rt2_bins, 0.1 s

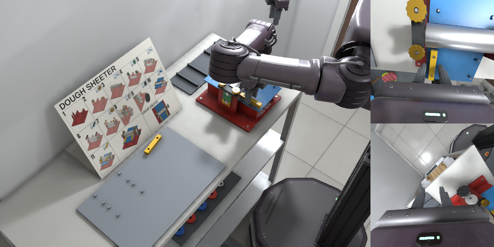R 445 -323 186, 1 1 -100, -65 76 0, 36. L 372 37 107, 0 0 -100, -16 -99 0, 31. Base. Camera 67 1038 1206, 32 -55 -77, -87 -50 0

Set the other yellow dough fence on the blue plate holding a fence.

0 128 128 128 128 128 128 171 132 133 141 128 128 141 184 128 128 128
